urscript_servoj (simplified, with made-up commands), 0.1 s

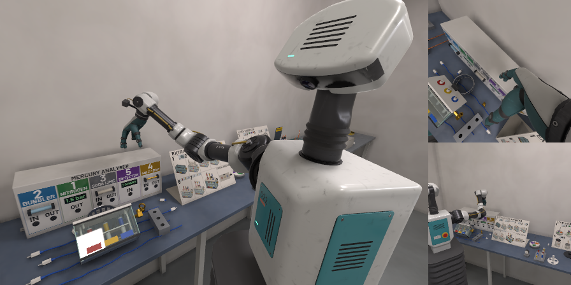R joints 47 62 72 52 -101 28, 441 -632 351, -4 36 -93, 74 -61 -27, 96, tips 15 -12 123, 24 106 124, 6 106 125, -10 40 66, -21 39 60. Torso joints 441. Base. Camera 243 270 685, -19 -93 -33, -98 18 7
servoj([0.8173, 1.0878, 1.2585, 0.9160, -1.7704, 0.4814])
rq_move(0)
set_thumb([0.015, -0.012, 0.123])
set_index([0.024, 0.106, 0.124])
set_middle([0.006, 0.106, 0.125])
set_ring([-0.010, 0.040, 0.066])
set_little([-0.021, 0.039, 0.060])
set_torso([0.441])
set_base([0.000, 0.000, 0.0000])

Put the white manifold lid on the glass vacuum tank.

servoj([0.8079, 1.0971, 1.2642, 0.9282, -1.7648, 0.4866])
set_thumb([0.015, -0.012, 0.122])
set_base([0.016, 0.002, 0.0693])
